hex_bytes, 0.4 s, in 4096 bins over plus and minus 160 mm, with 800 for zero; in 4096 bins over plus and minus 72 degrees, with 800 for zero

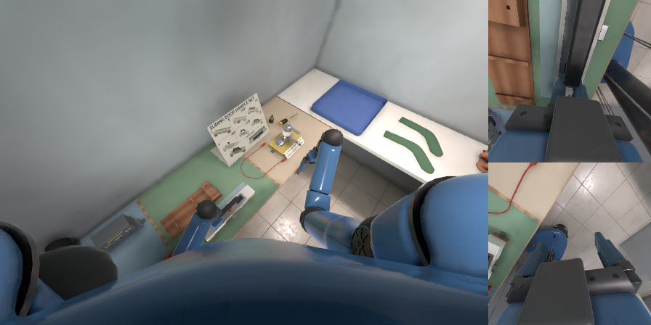R 341 716 406, 0 100 0, 100 0 10, 94. L -141 831 164, -1 100 1, 71 2 -70, 18. Base. Camera 1684, 0 86 52, 100 0 0

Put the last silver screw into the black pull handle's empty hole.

8008008008008008000007F88067A9800800800D52800800800
